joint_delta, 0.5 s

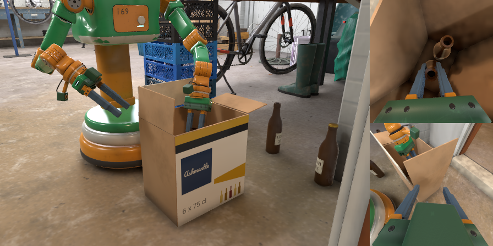R joints -10 29 11 113 68 -69 -48, 377 -166 335, 52 57 -63, 74 -67 0, 63. L joints 45 10 -61 50 56 -53 -29, 449 34 207, 21 -33 -92, -85 -53 -1, 25. Torso joints 277. Camera 1101 -441 573, -77 53 -35, 57 82 -2

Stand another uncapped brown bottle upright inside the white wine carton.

R501500499498501500499500 L501474501447504518479475
